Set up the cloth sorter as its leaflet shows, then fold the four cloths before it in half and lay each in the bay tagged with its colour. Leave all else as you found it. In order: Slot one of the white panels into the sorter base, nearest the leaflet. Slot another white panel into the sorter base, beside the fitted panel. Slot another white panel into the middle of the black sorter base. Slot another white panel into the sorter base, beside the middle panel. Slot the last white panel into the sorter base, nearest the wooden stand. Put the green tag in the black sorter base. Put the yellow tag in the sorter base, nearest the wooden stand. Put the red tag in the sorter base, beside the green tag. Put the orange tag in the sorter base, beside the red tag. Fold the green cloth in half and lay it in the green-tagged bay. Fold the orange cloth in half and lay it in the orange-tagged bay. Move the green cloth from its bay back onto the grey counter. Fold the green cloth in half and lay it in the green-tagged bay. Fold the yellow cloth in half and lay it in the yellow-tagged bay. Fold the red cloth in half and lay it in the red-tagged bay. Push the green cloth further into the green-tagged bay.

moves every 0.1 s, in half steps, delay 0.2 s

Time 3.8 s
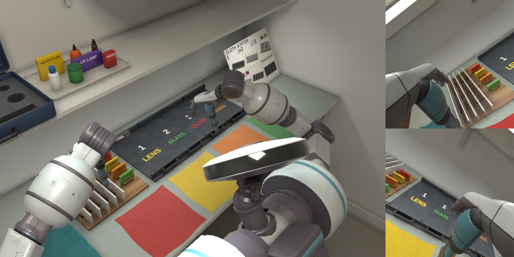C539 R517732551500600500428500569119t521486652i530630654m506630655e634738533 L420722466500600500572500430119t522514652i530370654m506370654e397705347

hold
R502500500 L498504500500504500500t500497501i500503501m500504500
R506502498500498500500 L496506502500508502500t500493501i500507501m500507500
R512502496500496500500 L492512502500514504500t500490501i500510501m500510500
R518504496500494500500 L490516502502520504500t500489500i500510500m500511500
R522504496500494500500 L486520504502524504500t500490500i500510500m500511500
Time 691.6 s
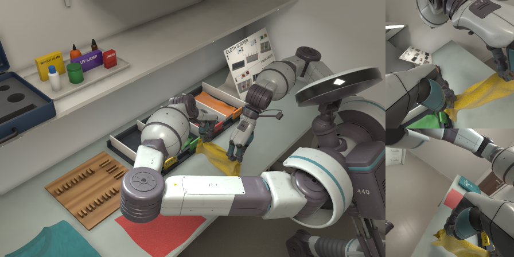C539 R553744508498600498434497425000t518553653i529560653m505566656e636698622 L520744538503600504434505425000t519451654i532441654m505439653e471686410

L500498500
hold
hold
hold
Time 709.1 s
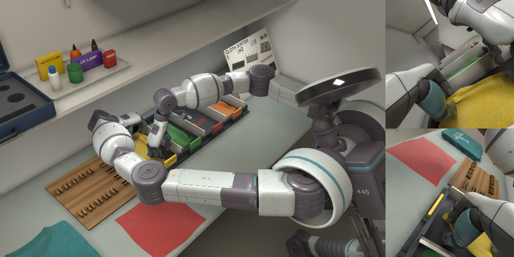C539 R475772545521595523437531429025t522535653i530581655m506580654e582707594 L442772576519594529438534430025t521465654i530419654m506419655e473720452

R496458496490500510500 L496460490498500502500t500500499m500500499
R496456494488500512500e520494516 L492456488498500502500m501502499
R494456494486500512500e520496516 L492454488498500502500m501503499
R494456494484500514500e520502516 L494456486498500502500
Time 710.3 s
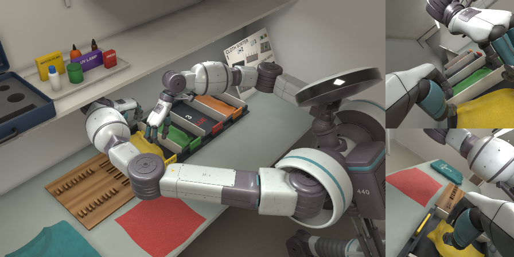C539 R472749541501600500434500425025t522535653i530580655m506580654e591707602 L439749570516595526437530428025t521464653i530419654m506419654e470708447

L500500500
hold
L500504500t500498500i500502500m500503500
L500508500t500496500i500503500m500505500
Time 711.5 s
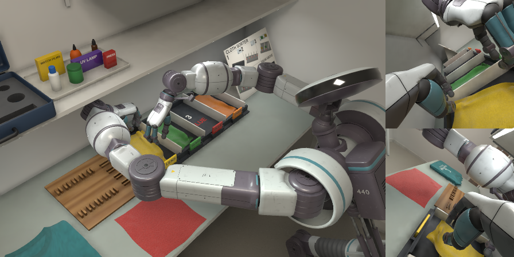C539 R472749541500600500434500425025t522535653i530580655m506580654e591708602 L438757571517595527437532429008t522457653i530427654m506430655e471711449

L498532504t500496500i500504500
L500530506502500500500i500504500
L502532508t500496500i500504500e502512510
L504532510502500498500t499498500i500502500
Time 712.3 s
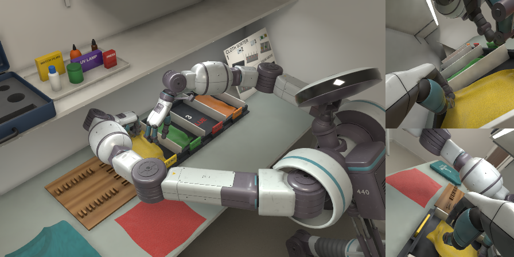C539 R472749541500600500434500425025t522535653i530580655m506580654e591708602 L439770574519594529438534429000t522450653i530434654m506437654e472718453

L510514510t501493498i500506498m500501500
L508510508t500501500i501500500m500498501
L506506506i501500500m500500501
Lt502491497i499507497m501503499
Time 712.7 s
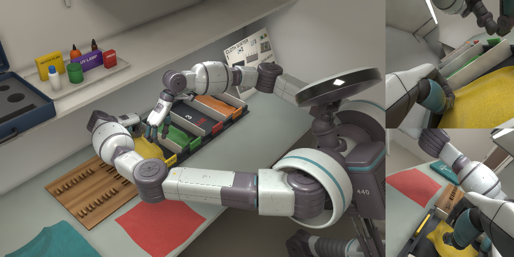C539 R472749541500600500434500425025t522535653i530580655m506580654e591708602 L441774577519594528438534429000t521448652i530435654m505439653e473721455

Lt503481493i499513494m501506497
Lt503477490i499516493m501507496
Lt503478491
Li498514494
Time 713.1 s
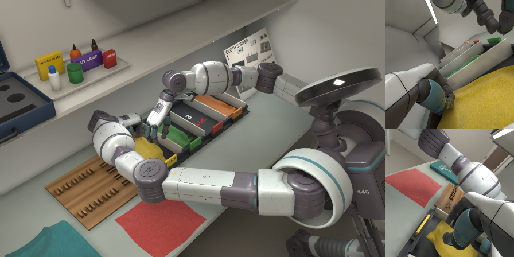C539 R472749541500600500434500425025t522535653i530580655m506580654e591708602 L442775577519594529438534429000t521447652i530435654m506439653e473721455

L498496500
L498486498
L498474496e496482492
L496462490e494474488
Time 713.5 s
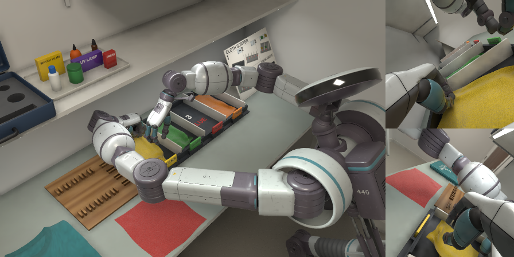C539 R472749541500600500434500425025t522535653i530580655m506580654e591708602 L441774577519594529438534429000t521446652i530435654m506440653e473721455

L494452484498500502500
L496446474496500504500
L498444470494500504500t503480491m500504497
L496442466494500506500t502487494i500510496m500502498
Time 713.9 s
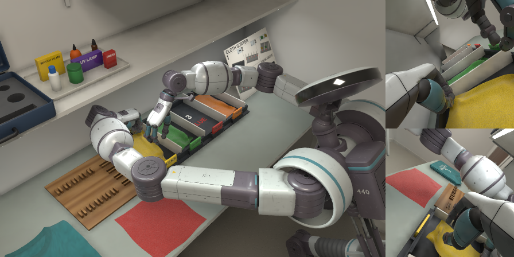C539 R472749541500600500434500425025t522535653i530580655m506580654e591708602 L441766575518594528438533429000t521446652i530435654m506440653e472716453

L496446470494500504500t501494497i500505498m500499500e492460472
L496452472494500504500t501502500i501500500m500498501
L498462478t500504500i501498500m499497501
L498474484498502502500m499498501
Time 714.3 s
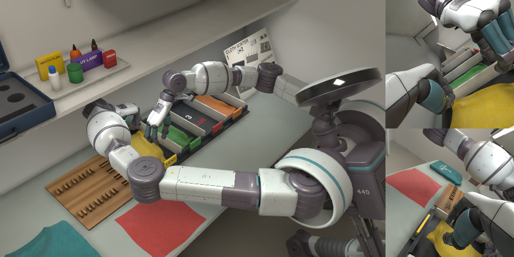C539 R472749541500600500434500425025t522535653i530580655m506580654e591708602 L440754568514596524437527428000t520447651i530435654m506438653e470709445

L498484490498500502500
Lt501496499i499503499m500501500
Lt502486496i499509497m501505498
Lt503478491i499515494m501507496
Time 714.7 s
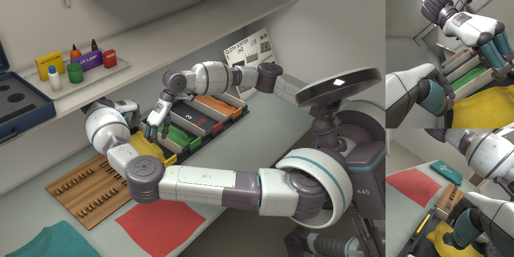C539 R472749541500600500434500425025t522535653i530580655m506580654e591708602 L440749565513597522436525427000t520450651i531433654m505436654e470705442

L500500500t502482493i499512495m501506497
Lt502491497i499507498m501502499 B500501500
Lt501499500i499502500m500500501 B500505500
Lt500504501i500498501m500498501 B500510500
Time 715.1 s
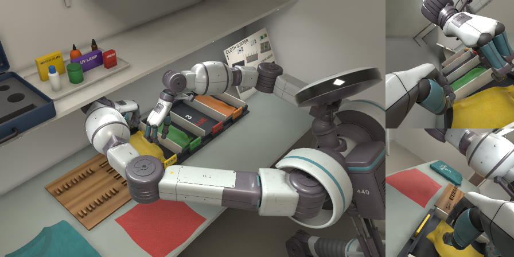C539 R472749541500600500434500425025t522535653i530580655m506580654e591708602 L440749565513597522436525427000t521446650i531435654m505439653e470705442

B499515500
Lt500503500 B499520500
B499525500
Lt501492498i499506498m500503499 B499529500
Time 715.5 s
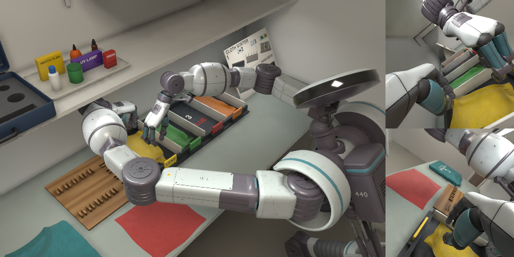C539 R469749538500600499434500425025t522535653i530580655m506580654e589708599 L437749561513597522436525427000t520449651i531433655m505437654e467705439

Lt502482494i499513495m501506497 B498532500
R498500498 Lt503478491i499515493m501507496 B498535500
Lt502487495i499509496m501504498 B498536500
Lt501495498i498504498m500502499 B499537500
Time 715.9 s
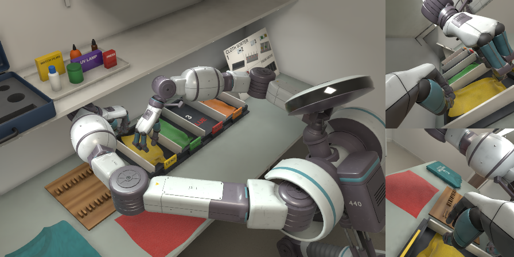C539 R460749528500600499434500425025t522535653i530580655m506580654e581708590 L428749552513597522436525427000t521446651i531435654m506438653e459705430

Lt500503501i498499501m500499501 B499538500
Lt500505501i499498501m500499501 B498537500
Li500499500 B498536500
Lt500502500 B499534500
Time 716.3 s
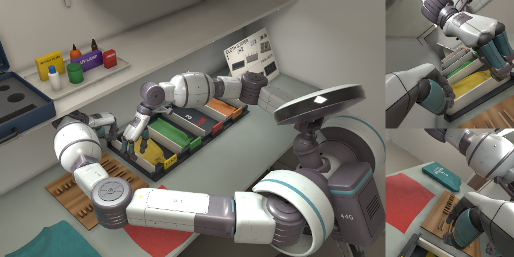C539 R450749516500600500434500425025t522535653i530580655m506580654e570708578 L418749540513597522436525427000t521448651i531434655m506437654e449705418

Lt500496499i500503499m500501499 B499531500
Lt502486496i499509497m500504498 B499528500
Lt503478492i499515494m500507496 B499524500
Lt502482493i499512495m500506497 B499520500
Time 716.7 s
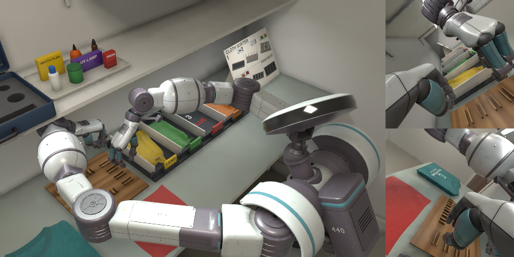C539 R440749506500600500434500425025t522535653i530580655m506580654e561708567 L408749529513597522436525427000t521449651i531434654m506437654e439705407

Lt501491496i499507497m500503498 B499514500
Lt500499499i499502499m501500500 B499509500
Lt500505501i500498501m500498501
hold
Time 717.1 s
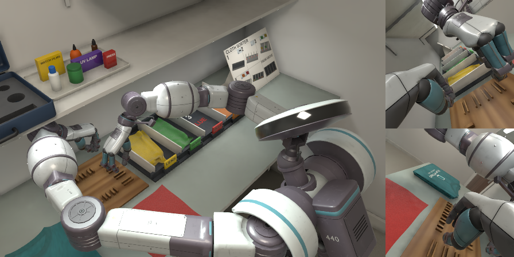C539 R435749500500600500434500425025t522535653i530580655m506580654e555708561 L403749523513597522436525427000t520446651i531435654m505439653e434705401

Lm500499500
Lt500498500i500502499m500501500
Lt502487496i499509496m501504498
Lt503478491i499515493m501507496
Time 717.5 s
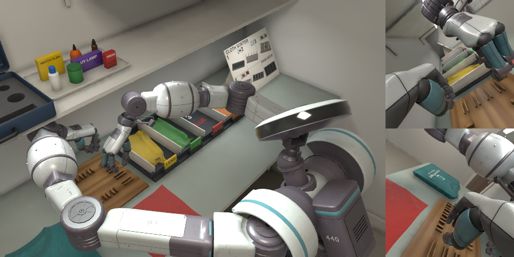C539 R435749500500600500434500425025t522535653i530580655m506580654e555708560 L403749523513597522436525427000t521450652i531433655m506437654e433705400

Lt503481492i499512494
Lt502490496i499507497m500503498
Lt500498499i499501500m500501500
Lt500504501i499498501m499498501
Lt500504501i500498501
